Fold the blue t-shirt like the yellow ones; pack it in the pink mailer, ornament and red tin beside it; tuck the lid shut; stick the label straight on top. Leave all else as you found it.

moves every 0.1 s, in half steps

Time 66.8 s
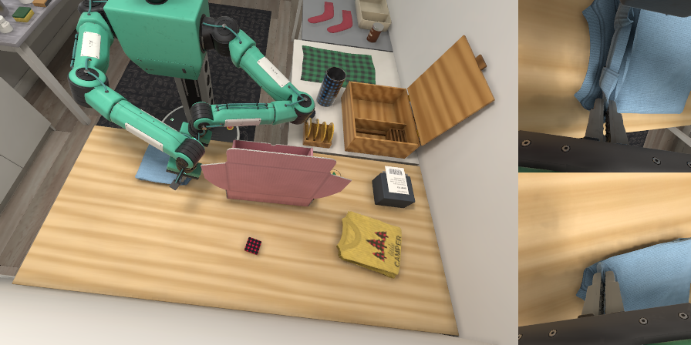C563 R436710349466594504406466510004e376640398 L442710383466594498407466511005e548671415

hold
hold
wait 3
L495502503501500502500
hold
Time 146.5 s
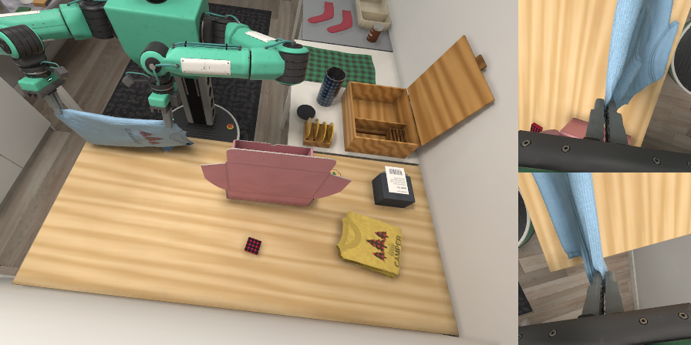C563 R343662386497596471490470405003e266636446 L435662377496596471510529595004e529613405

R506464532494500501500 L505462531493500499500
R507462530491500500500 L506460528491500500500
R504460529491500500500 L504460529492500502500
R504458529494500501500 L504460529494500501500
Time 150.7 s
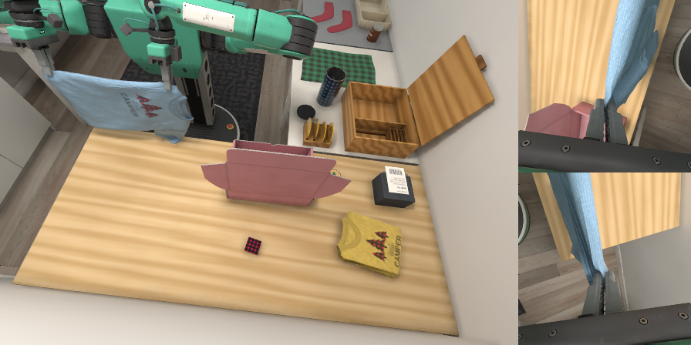C563 R346639401496591460490460409003e266620454 L437639392496592460510540591004e532601415

R497538475508500498500 L497538475508500498500
R497534470506500499500 L497534470506500499500e493528475
R498530468504500500500 L496530467506500499500e491526476
R499528465504500500500 L497528464506500499500e490530474
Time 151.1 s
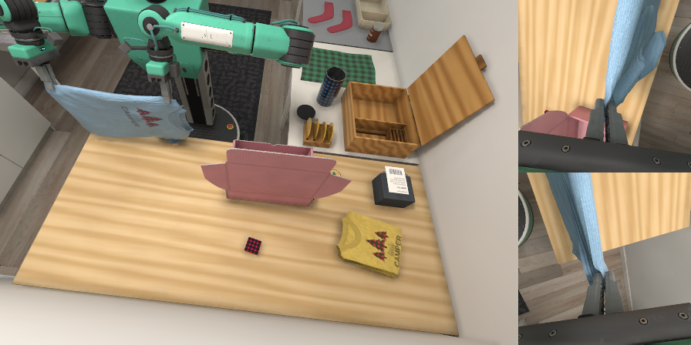C563 R345646394496593465489464407003e266624451 L437646385497594465510535593004e531605411

R499526465506500499500 L497528464504500500500e488530475
R498526463506500499500 L497526464504500500500
R497526466506500499500 L497528464506500499500
R497528466506500499500e513512472 L497528464506500499500
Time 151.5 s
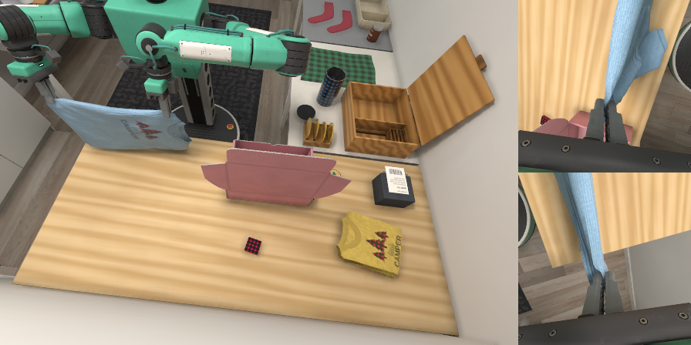C563 R344652385497595470489470405003e267627447 L436652376497595470510530595004e529609408

R497528466506500499500 L496530467504500500500
R498530468506500499500 L496532469507500501500
R498532468506500499500 L496532469507500501500
R498532468506500499500 L496532469506500499500
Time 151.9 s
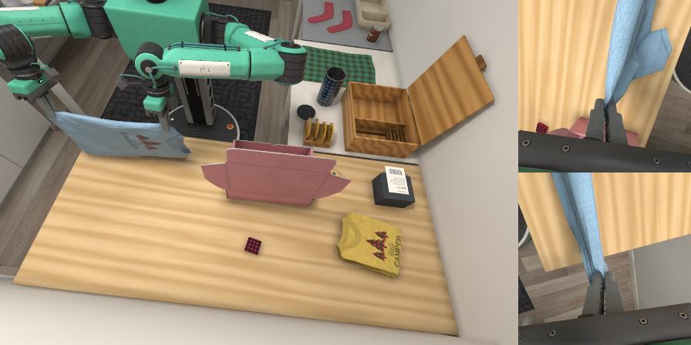C563 R343659377497597475489475404003e269629444 L435658368497597475510525596004e527614404

R499534470506500499500 L496534469506500499500
R497532470506500499500 L497534470506500499500
R496532469506500499500 L497534470506500499500
R498532468506500499500 L496534469506500499500e474524477
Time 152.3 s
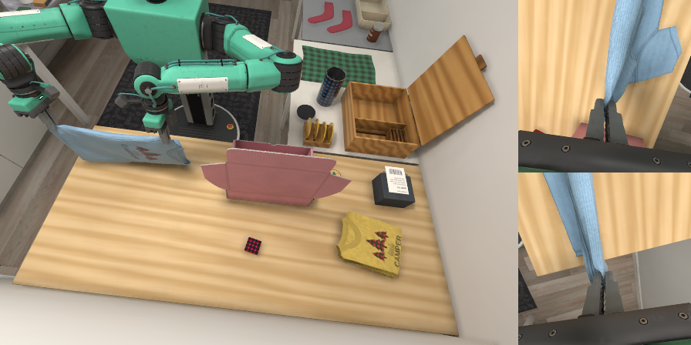C563 R342666370498598480489480403003e271632440 L434666361498598480511520597004e525618401

R499534470506500499500 L496534469506500499500e474524477
R499532470506500499500 L497532470506500499500e474526477
R499532470506500499500 L497532470507500501500e471526476
R496534469508500498500 L496534469507500501500
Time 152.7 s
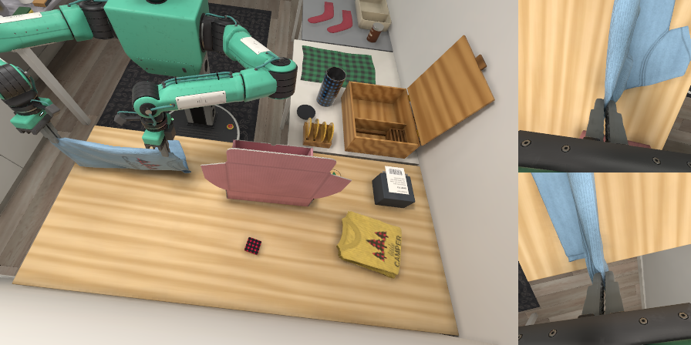C563 R342674363498599485489485402003e274635435 L433673353498599486511514598004e522621398

R496534469508500498500 L498534468506500499500
R499534470506500499500 L498534468508500498500
R499532470506500499500 L497534470508500498500
R497532470506500499500 L496534471506500499500
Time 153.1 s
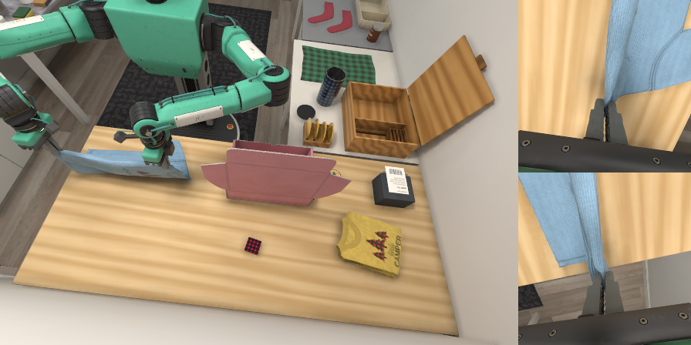C563 R341681355499600491489491401003e277638431 L432680346499600492511508599004e518625395

R497534470508500498500 L497534470506500499500
R498534468508500498500 L497534470508500498500
R498534468507500501500 L497534470508500498500
R497534470507500501500 L497534470507500501500
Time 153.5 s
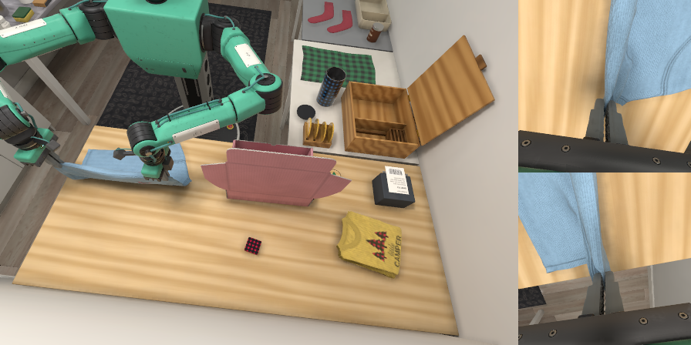C563 R340689348500600497489497401003e281641425 L431688339500600498511502599004e512630391

R497532470508500498500 L497534470507500501500
R499534470508500498500e543518460 L497534470508500498500
R497534470506500499500e548516456 L497536470508500498500
R497534470508500498500 L497534470506500499500
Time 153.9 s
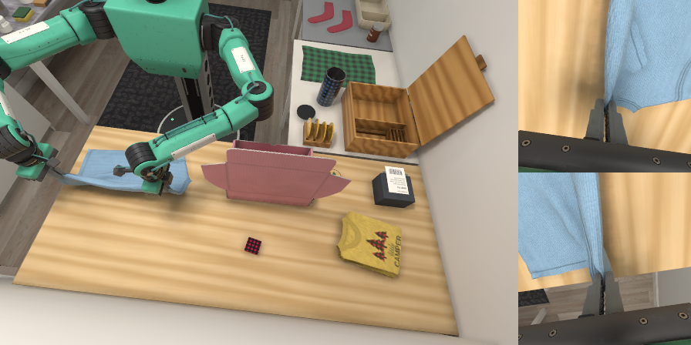C563 R339696341501600504489504401003e286643420 L431695331500600504511496599004e507635388

R497534470508500498500 L497534470506500499500
R499534470509500500500 L497532470508500498500
R499532470509500500500 L497534470508500498500
R497532470508500498500 L497534470509500500500e425534480
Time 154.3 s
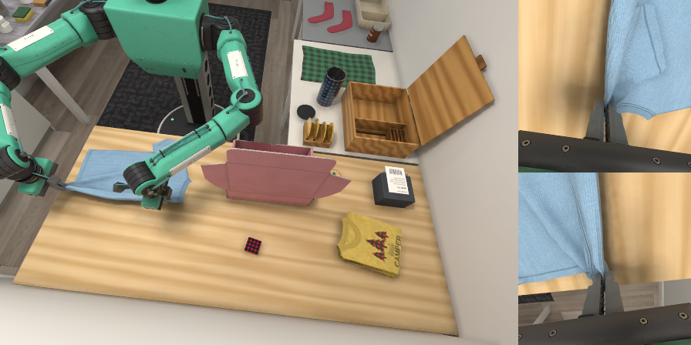C563 R338703333502599511489511401003e294646414 L430703324501599511511489599004e499640385

R497532470506500499500 L497532470509500500500
R497532470507500501500 L497530470508500498500
R497530470509500500500 L498530472508500498500
R499526474508500498500 L500528476506500499500
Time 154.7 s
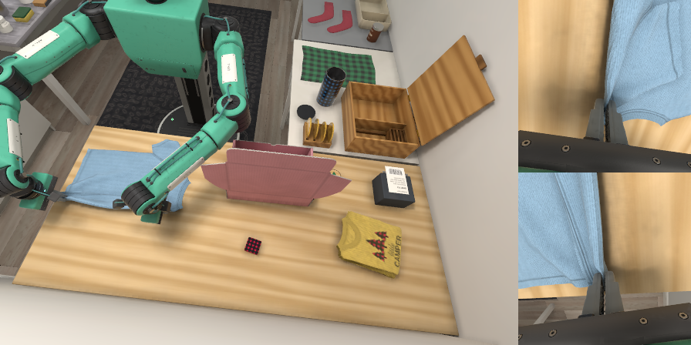C563 R337710326502598518489518402003e303650408 L429709317502598518511482598004e488645383

R499520478506500499500 L499522478504500500500
R500514485 L500514485504500498500
R500510491503500501500 L501510493
R500506500
